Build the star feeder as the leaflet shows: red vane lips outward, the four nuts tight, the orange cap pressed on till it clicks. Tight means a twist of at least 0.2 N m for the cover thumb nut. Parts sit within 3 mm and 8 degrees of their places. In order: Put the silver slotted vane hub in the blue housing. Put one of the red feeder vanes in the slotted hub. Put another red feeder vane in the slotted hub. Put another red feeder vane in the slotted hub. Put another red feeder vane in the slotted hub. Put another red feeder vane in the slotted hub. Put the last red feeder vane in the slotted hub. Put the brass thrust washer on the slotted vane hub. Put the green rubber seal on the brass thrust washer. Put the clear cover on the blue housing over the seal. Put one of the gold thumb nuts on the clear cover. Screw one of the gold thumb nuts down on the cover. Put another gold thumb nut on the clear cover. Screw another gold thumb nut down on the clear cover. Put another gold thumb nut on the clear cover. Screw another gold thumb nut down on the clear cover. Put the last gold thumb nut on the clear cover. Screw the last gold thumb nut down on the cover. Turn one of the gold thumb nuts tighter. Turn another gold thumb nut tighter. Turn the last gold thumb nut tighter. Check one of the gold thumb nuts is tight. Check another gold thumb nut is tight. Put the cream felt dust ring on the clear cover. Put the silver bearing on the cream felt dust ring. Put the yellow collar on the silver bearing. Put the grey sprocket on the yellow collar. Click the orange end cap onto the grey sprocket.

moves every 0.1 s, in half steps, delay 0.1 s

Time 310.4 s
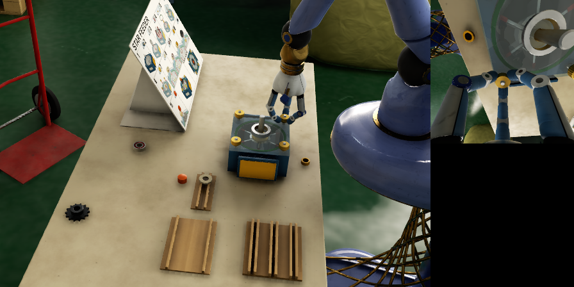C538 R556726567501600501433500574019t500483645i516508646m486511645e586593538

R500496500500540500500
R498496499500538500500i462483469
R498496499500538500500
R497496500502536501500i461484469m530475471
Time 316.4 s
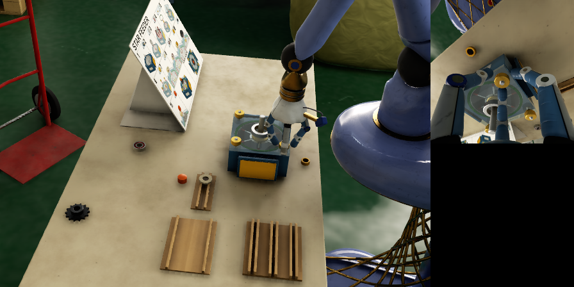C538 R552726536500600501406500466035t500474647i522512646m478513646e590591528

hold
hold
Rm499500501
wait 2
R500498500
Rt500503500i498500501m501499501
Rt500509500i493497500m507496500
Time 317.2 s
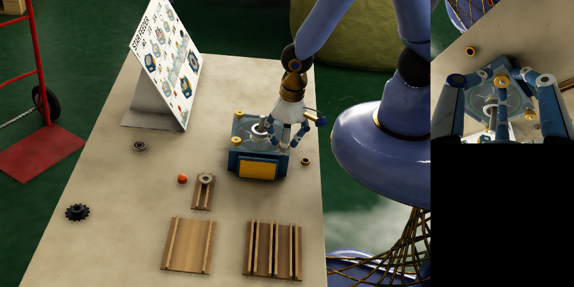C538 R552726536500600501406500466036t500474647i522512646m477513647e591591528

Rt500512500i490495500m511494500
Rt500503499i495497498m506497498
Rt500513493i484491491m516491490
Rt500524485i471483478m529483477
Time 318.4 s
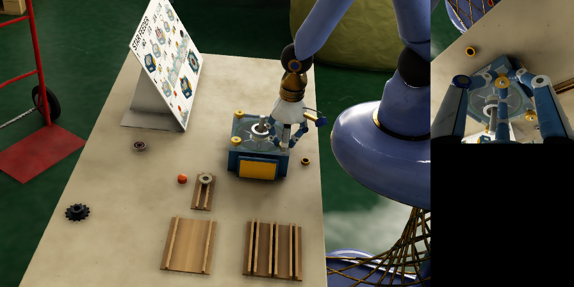C538 R552726536500600501406500466019t500482645i516508645m485510645e590591528

R501496498500522500500
R500496500500518500500
R500496500500516500500i464484471m531475471
R500496500500516500500t500526483i466486474m529475474
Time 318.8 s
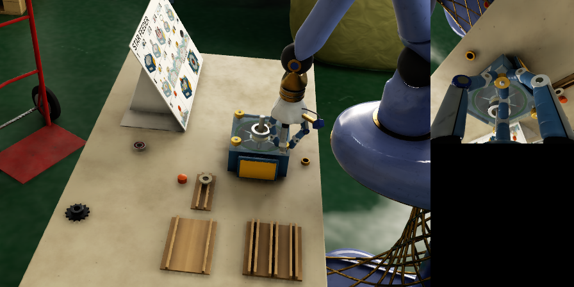C538 R552726536500600501402500480019t500482645i517506645m486512645e590592527

R500496500500516500500t500521488i471490481m523477481
R500496500500514500500t500524485i467489477m526475476
R500498500500514500500t500527482i464487473m529473472
R500498500500516500500t500529481i463486471m530472470
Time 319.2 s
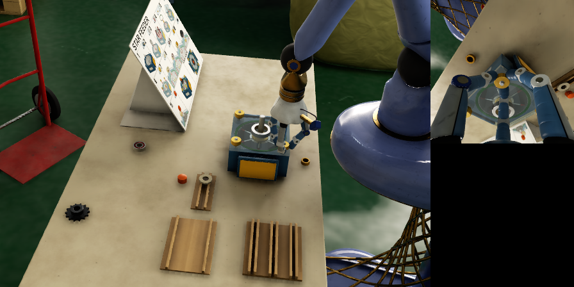C538 R552726536500600501400500491020t500482645i516507645m486512645e590592526

R500496500500516500500
R500498500500514500500m529471470
R500498500500510500500
R500496500500508500500
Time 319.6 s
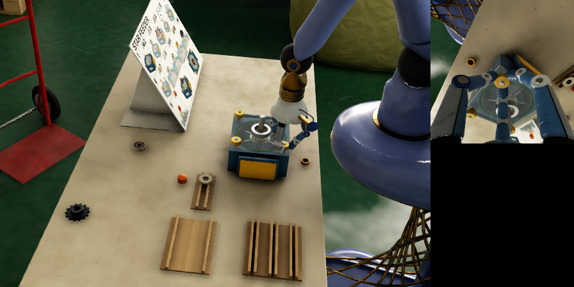C538 R552726536500600501400500501019t500482645i516507645m485510645e590592526

R500500500500500500500
hold
hold
hold
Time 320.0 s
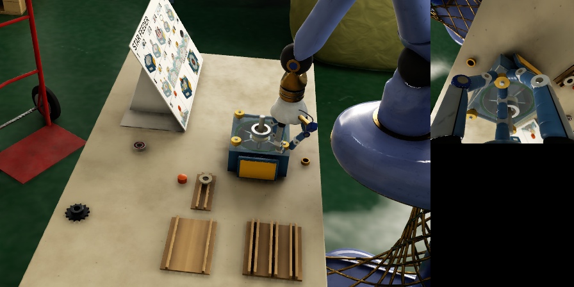C538 R552726536500600501400500500019t500482645i516507645m485510645e590592526

hold
Ri463487471m530473471
R500498500500510500500
R500498500500518500500
R500500500500514500500
hold
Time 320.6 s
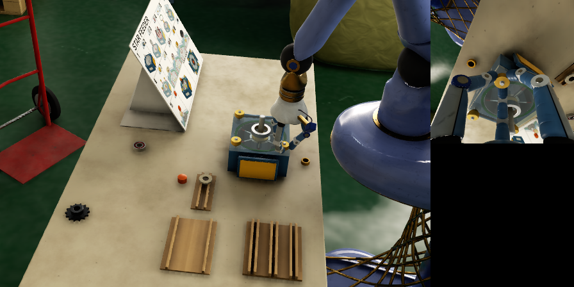C538 R552726536500600501400500506019t500483645i516507645m485510645e590592525

Rt501528482i462489471m529472470
hold
Rt500522487i470488479m527479478
Rt500508497i488497495m509491495
Rt500499500i500500501m500500501
Rt500499500i500501500m499500500
Rt500499499i501502499m498500499
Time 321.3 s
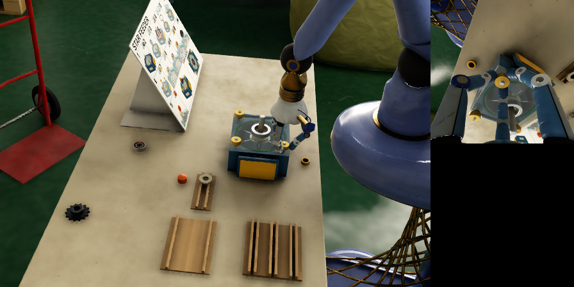C538 R552726536500600501400500508023t500480646i518506646m485511646e590592525

Rt500499499i501502499m498500499
Rt500498500i502502500m497500500
Rt500498500
R500496500m498501500
R502476501t500498501i502503501m498501501
R500454506t500498501m497501501
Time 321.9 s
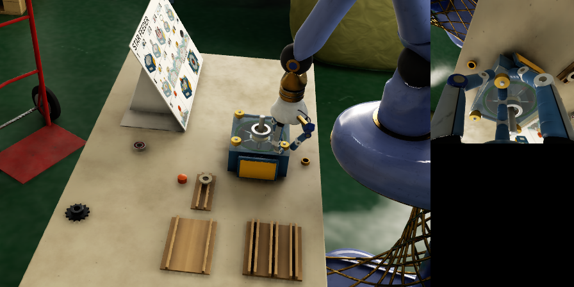C538 R552725536501600501400500509029t500477645i520509645m481512645e592591526

R503442524t500497501i502503501
R505444549
R509466582500498500500i501502500
R512490603i500501500
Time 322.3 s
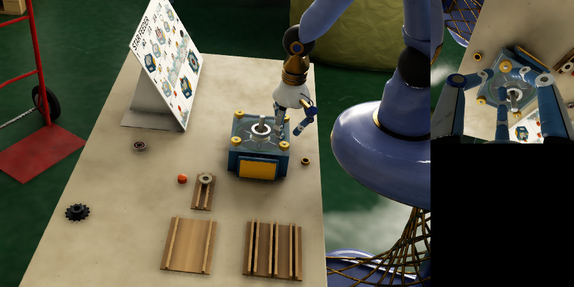C538 R553715541500600500400500509034t500475646i522512646m479513646e600587530

R512516606501498498500m499500500
R509530593501496498500
R506536566
R504534541
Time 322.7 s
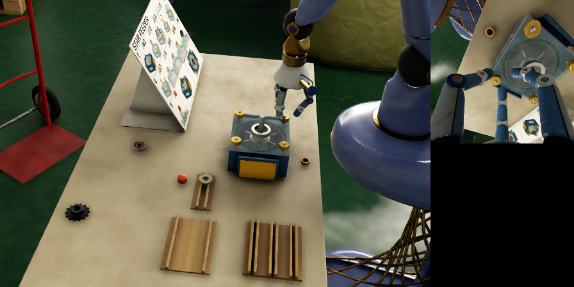C538 R555717561500600500400500506035t500474646i522513646m478513646e596588537

R503520518
hold
hold
R500500500
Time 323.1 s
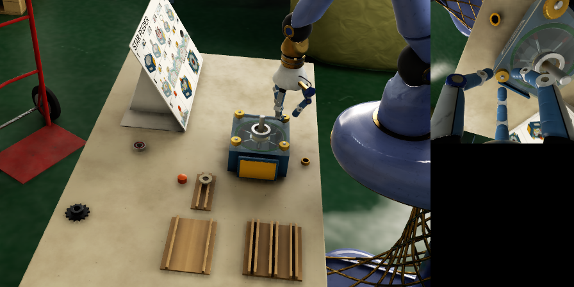C538 R556721567501600500400501506035t500474646i522513646m478513646e591590540

hold
R499502502
R499506502
R499510502502500501500
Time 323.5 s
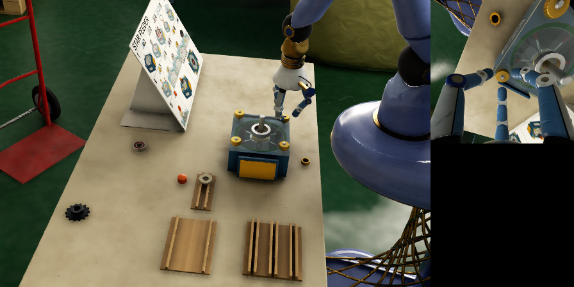C538 R556722567500600500400500506035t500474646i522513646m478513646e591590540

R500512500
R500512500
R500510500
R500510500
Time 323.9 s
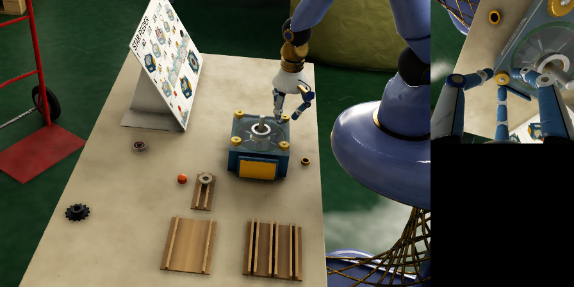C538 R556724567500600501400500506035t500474646i522513646m478513646e589591540

R500510500
R500512500
R500512500
R500498500
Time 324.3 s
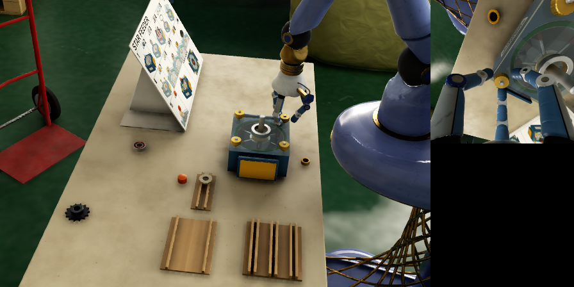C538 R556726567500600501400500506035t500474646i522512645m478513646e586592541

R502498501i501501502
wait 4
R500500500500500500500
R500498500t500502500i498499500m502499500
Rt500508500i493496500m507496500
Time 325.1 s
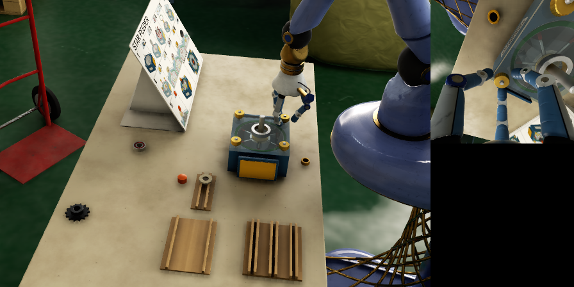C538 R556726567500600501400500506035t500474646i522513647m478513646e587592541

Rt500511500i490494500m510494500
Rt500504500i497498500m503499500
Rt500508496i489494494m511494494
Rt500520487i475485481m525485481
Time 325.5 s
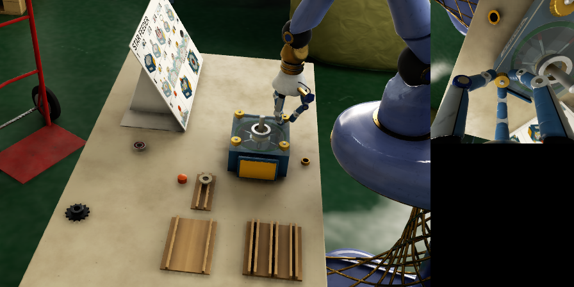C538 R556726567500600501400500506024t500480647i517510647m483510647e587592541

Rt500530479i464479468m536479468
Rt500525485i471483477m530482477
Rt500520489i477485483m524484483
hold
Ri477484483
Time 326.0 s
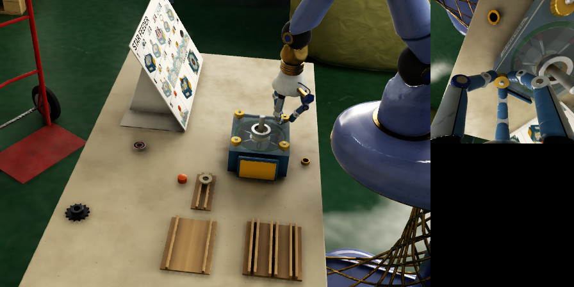C538 R556726567500600501400500506020t500481645i514510645m485510645e587592541

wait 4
R502496501
Rm523483483
hold
Rt500524486i474482479m526481479
Rt500527484i471480476m529480476
R502496501500502500500t500529481i468478472m532478471
R502496501500512500500
R502496501500522500500
R502496501500522500500
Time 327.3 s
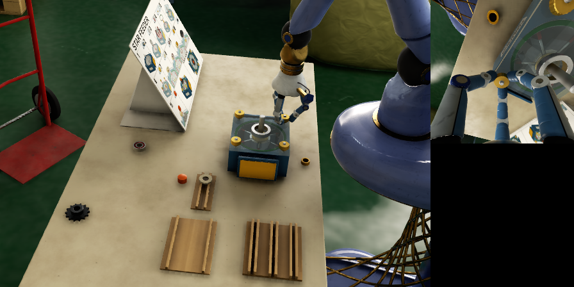C538 R556726567500600501400500509020t500481645i515509645m485510645e587592541

R502496501500518500500
R502496501500514500500
R500496500500514500500i466481472m531477472
R501496498500514500500
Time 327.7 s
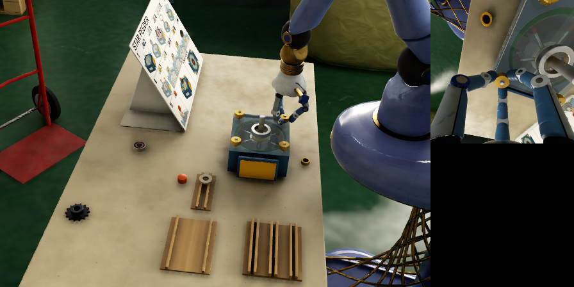C538 R556726567500600501403500524019t500482645i516507645m486509645e586592540

R501496498500516500500t500526484i468483475m528478476
R501496498500516500500t500527484i467483474m528477475
R501496498500514500500t500528482i465483472m530476473
R501496498500514500500i465484472
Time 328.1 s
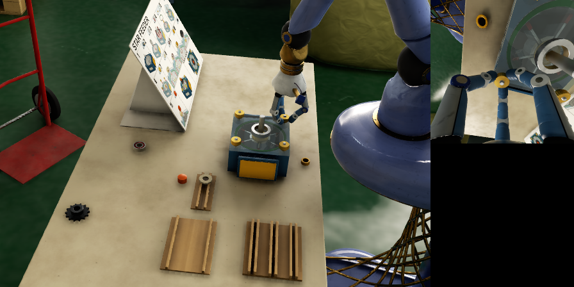C538 R556726567500600501406500534019t500482645i517506645m486510645e586593539

R501496498500514500500m529475473
R501496498499512502500
R501496498499508502500i464486472m528474473
R500496500500506500500
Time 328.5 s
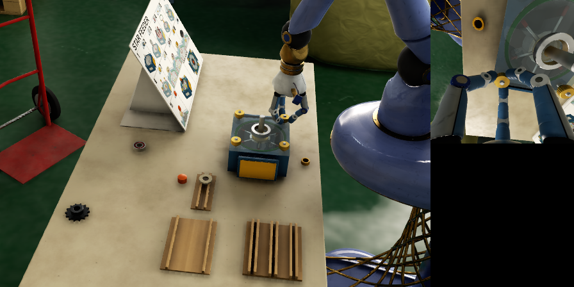C538 R556726567500600501409500542019t500482645i517505645m487511645e586593539

R500496500500506500500i463487471m527473472
R501496498500506500500
R500500500500498500500
Ri462488472m527472472
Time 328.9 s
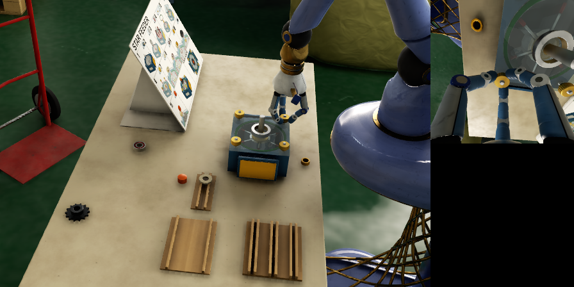C538 R556726567500600500411500545019t500482645i517505645m487511644e586593538

hold
hold
hold
R500498500500506500500t501528482i462489472m527471472
R500498500500510500500
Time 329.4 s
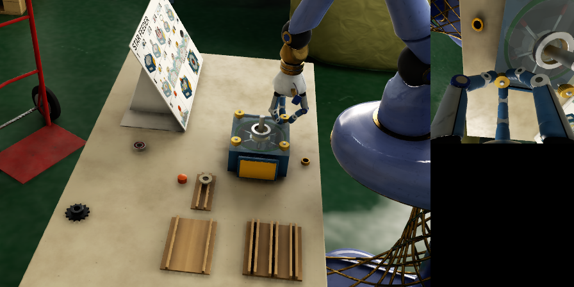C538 R556726567500600500410500543019t500482645i517505645m487510644e586593539

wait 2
Rt501522487i470488479m524478478
Rt500508496i488497495m508492495
Rt500499500i500501500m500500501
Rt500499500i500501500m499500500
Rt500499500i501501500m498500500
Rt500499499i501501499m498500499
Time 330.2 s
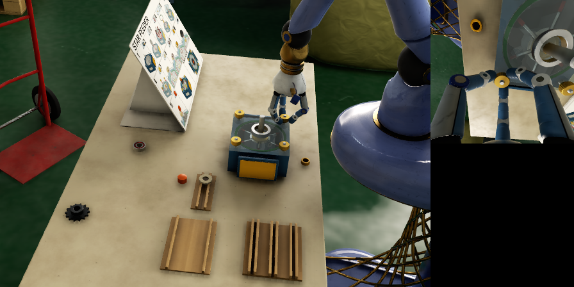C538 R556726567500600500411500546025t500479645i520506645m484512645e586593538

Rt500498499i501502499m498500499
hold
R500496500
R500480500t500499501i502503501m497501501
R502460501t500498502i502504502m496501502
R503442500t500498502m496501502
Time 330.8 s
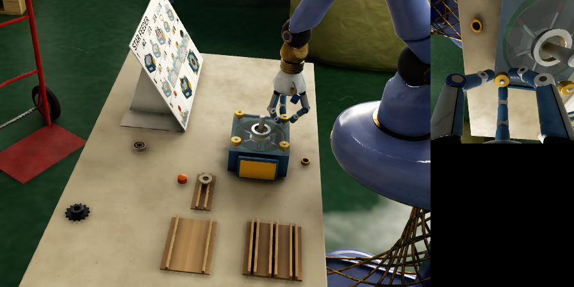C538 R556724567500600500411500546028t500477644i520508645m482512645e587592538

R501434498t500498501i501503501
R500442500
R499458502m499500500
R499476502
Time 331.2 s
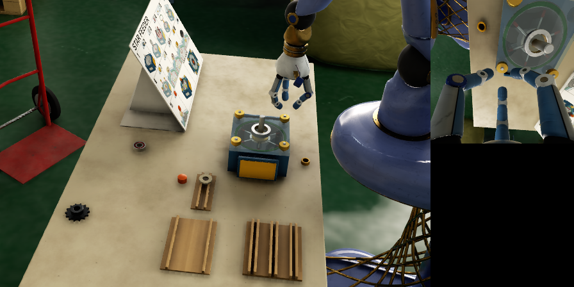C538 R556712567499600500411499546034t500474646i522512647m479513646e600587537

hold
hold
hold
hold
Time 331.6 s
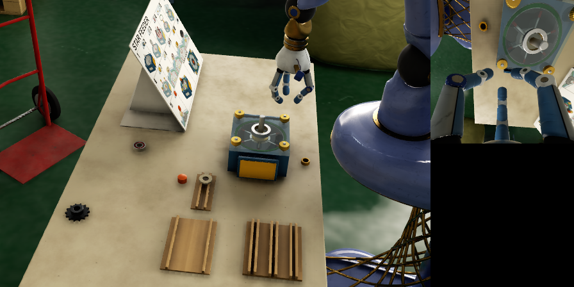C538 R556709567500600500411500546035t500474646i522513647m478513646e602586538

hold
R498502499
hold
hold
hold
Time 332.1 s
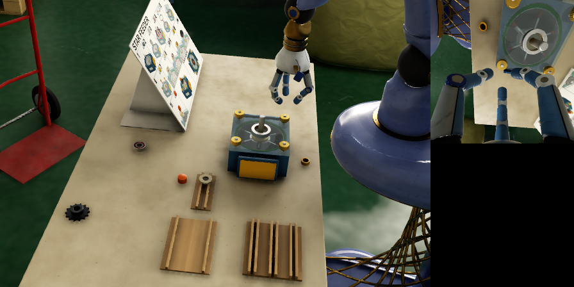C538 R556709567500600500411500546035t500474646i522513647m478513646e602586537

Rm499501500
Rt500492503i507504503m492504503
Rt500474506i523513505m477513505
Rt500456503i538522503m462522503
Rt500456497i540523497m460523497
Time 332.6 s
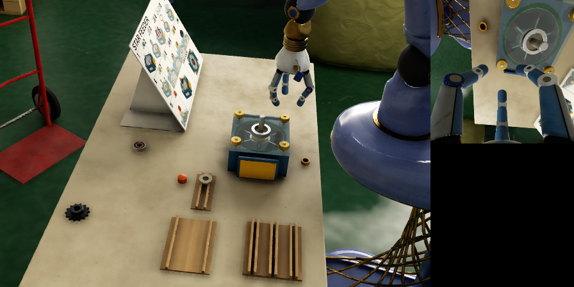C538 R556709567500600500411500546068t500457651i536521651m464521651e602586537

Ri528516495m472516495
Rt500484495i514508495
Rt500493498m495503498
hold
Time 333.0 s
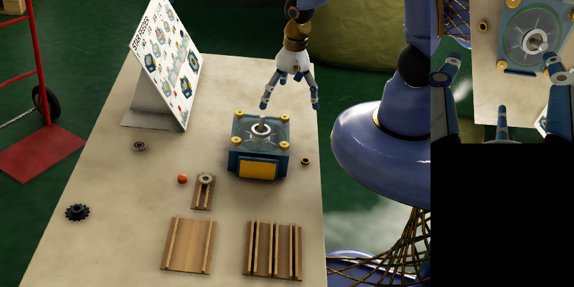C538 R556709567500600500411500546142t500417646i570540647m429541647e602586537

Rt500501500
Rt500507501i498499500m502499500
R494498495t500513500i492496500m507496500
R488496490t500512500i489494500m510494500
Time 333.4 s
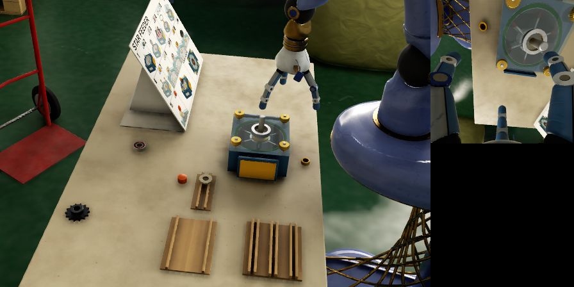C538 R555709567500600500411500546142t500422647i569540647m431540647e602586537

R479498482t500509500i490494500m509495500
R471504475t500506500i490494500m509495500
R462508467500494500500t500505500i490494500m509495500
R455512461500488500500t500505500i490494500m509495500
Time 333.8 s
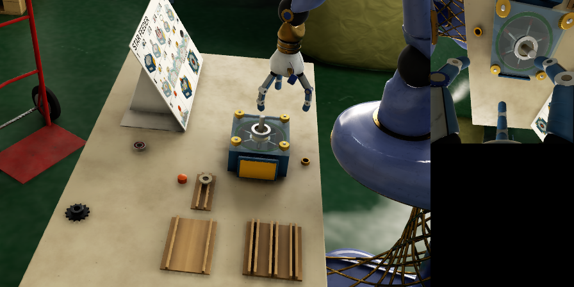C538 R550709563500600501411500546115t500434647i556532647m443533647e600587536

R447514457500484500500t500506500i490494500m509495500
R446516453500480500500t500507500i490494500m509495500
R443516450499474502500t500508499i490494499m509495499e461522472
R443516450499472502500t500508500i490494495m509495500
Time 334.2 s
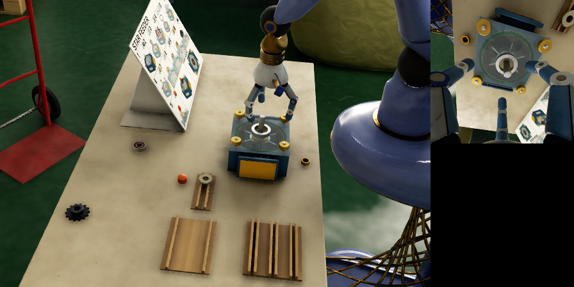C538 R539713553501600501406500534092t500442647i543525647m454527647e592590531

R443516450499470502500t500508500i490494491m510494495
R443514450499470502500t500508500i489494487m510494491
R443514450499468502500t500509499i491495491m510494488
R441514452499468502500t500511493i496498495m510494490
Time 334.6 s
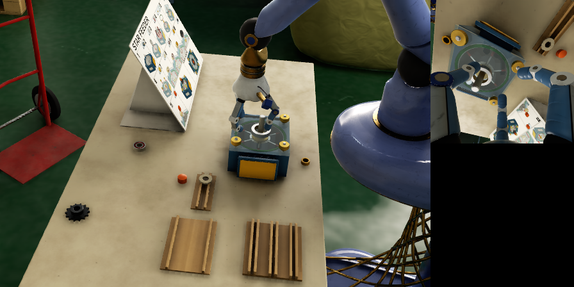C538 R527716543501600501401501513064t500452647i529517635m467519640e584596525

R441514452499468502500t500512489i497499498m504498494
R443514453499468502500t500512488m504498498
R443518453499468502500t500510495i496498499m502499499
R446524456499470502500t500508500i488492494m511494494
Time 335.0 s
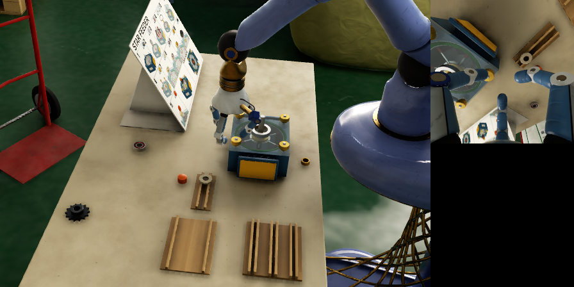C538 R513720531501600500401501486043t500469634i525515632m474515633e574604521

R452534464500472503500t500496502i500500501m501500500
R460544470500474503500t500498497
R471554478499478502500t500500497i506504503
R482558484499480502500t500506497i494496496m507496497
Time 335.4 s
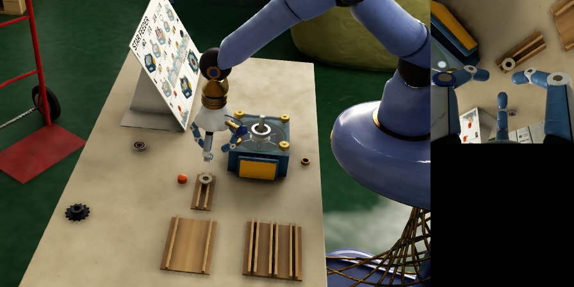C538 R504729524501600501405501467041t500469633i524514633m476514632e566613519

R490552494499484502500t500499500i501500500m499500501
R495542496499488502500t500499500
R498534499499492502500t500499500m495502502
R500526500500494500500
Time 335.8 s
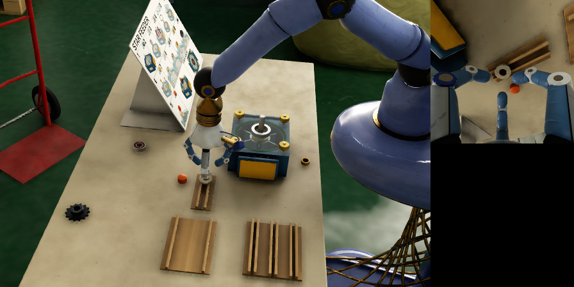C538 R503738523500600500409500459040t500470633i523513632m477514633e562618519

R502514501i501501500
R500504500
hold
hold
R500512500e497508492
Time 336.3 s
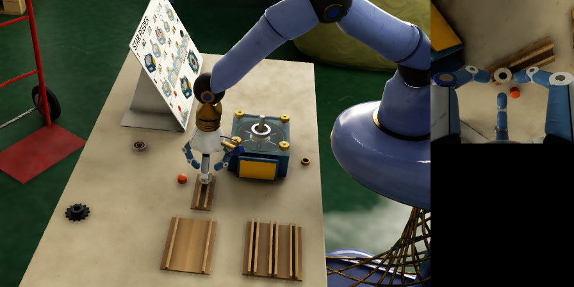C538 R503741523500600500410501457042t500471633i525514632m475514633e560620519

R498524499
R498530499
R499526502500500503500
R502516501
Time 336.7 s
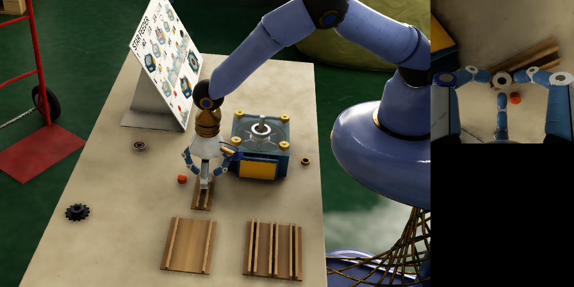C538 R502746523500600501410500457042t500471633i525515632m475514633e558623518

hold
R500500500
Rt500504500i498499500m503499500
Rt500509500i493496500m508496500
Rt500503500i497498500m503498500
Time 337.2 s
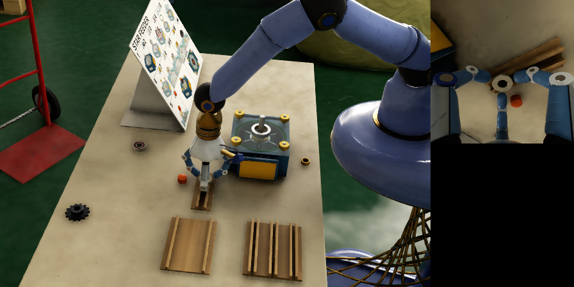C538 R503747523499600501410500457040t500472633i525514632m475514633e558623518

Rt500502499i497498499m503498498
Rt500499500i498499500m502499500
Rt500503500i496498500m504498500
Rt500503500
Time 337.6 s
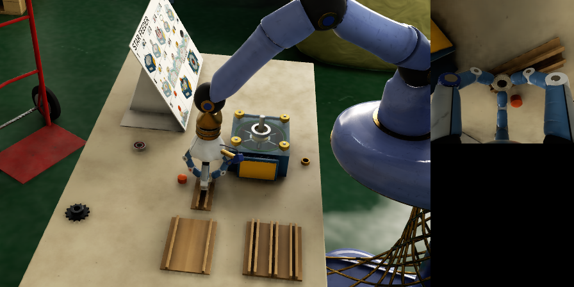C538 R503747523499600501410500457030t500477632i520512632m481511632e558623518

Rt500499500i499500500m501500500
Rt500501499i497498498m503498498
Rt500503498i495497497m505497497
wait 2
R500476500i496498498
R502450501
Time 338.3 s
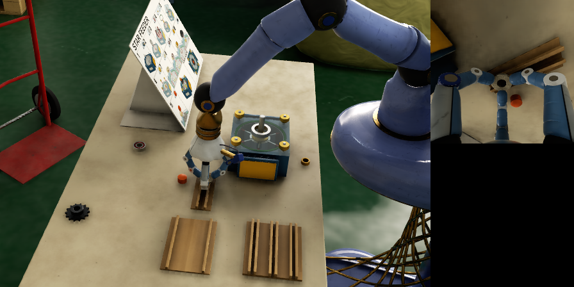C538 R503746523500600501410500457028t500477632i519511632m481511633e559622518

R506420502i496498498m505497497
R515402505
R531398511
R550406519
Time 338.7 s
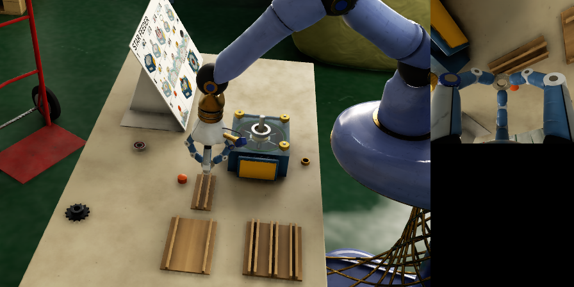C538 R504732524499600500410499457028t500477632i519511632m481511633e565614519

R567432539
R579454561
R584470581e556452536
R583476591
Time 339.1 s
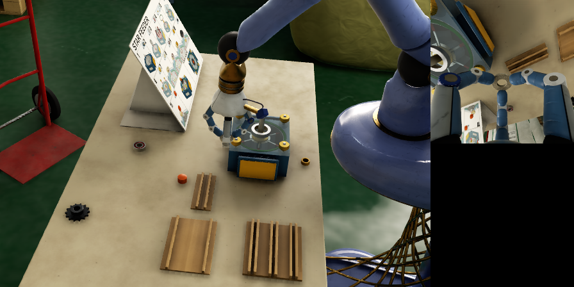C538 R519716533498600500410499457028t500477632i519511632m482511633e581597527

R580484585
R575490576
R558500555
R541508535
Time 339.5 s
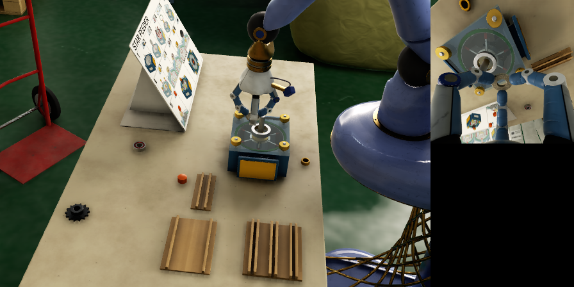C538 R533713548498600500410499457028t500477632i519511632m482511633e589591533

R520508517
R508504507
hold
hold
